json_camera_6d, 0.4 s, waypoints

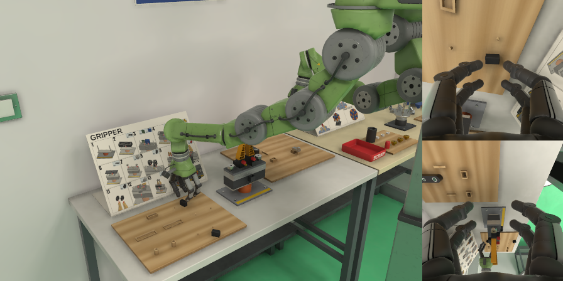R 331 -74 1508, -20 95 24, 59 31 -74, 60, tips 19 -38 146, 18 38 147, -18 38 146, -18 -38 146. L -90 192 1353, 9 89 45, -74 -24 63, 31, tips 19 24 147, 18 -23 146, -18 -23 146, -18 23 146. Base. Camera 762, -2 -92 -40
{"right": {"position": [0.331, -0.074, 1.508], "rotation": [0.781, 0.002, 0.625, 0.593, 0.312, -0.742], "gripper": 0.060, "thumb": [0.019, -0.038, 0.146], "index": [0.018, 0.038, 0.147], "middle": [-0.018, 0.038, 0.146], "ring": [-0.018, -0.038, 0.146]}, "left": {"position": [-0.090, 0.192, 1.353], "rotation": [-0.668, 0.387, -0.636, -0.739, -0.240, 0.630], "gripper": 0.031, "thumb": [0.019, 0.024, 0.147], "index": [0.018, -0.023, 0.146], "middle": [-0.018, -0.023, 0.146], "ring": [-0.018, 0.023, 0.146]}, "base": [0.000, 0.000, 0.000]}

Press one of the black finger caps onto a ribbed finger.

{"right": {"position": [0.332, -0.074, 1.507], "rotation": [0.781, 0.002, 0.625, 0.593, 0.312, -0.742], "gripper": 0.060, "thumb": [0.019, -0.038, 0.146], "index": [0.018, 0.038, 0.147], "middle": [-0.018, 0.037, 0.146], "ring": [-0.018, -0.038, 0.146]}, "left": {"position": [-0.089, 0.192, 1.352], "rotation": [-0.671, 0.382, -0.636, -0.737, -0.250, 0.628], "gripper": 0.032, "thumb": [0.019, 0.025, 0.146], "index": [0.018, -0.023, 0.146], "middle": [-0.018, -0.023, 0.146], "ring": [-0.018, 0.024, 0.146]}, "base": [0.000, 0.000, 0.000]}
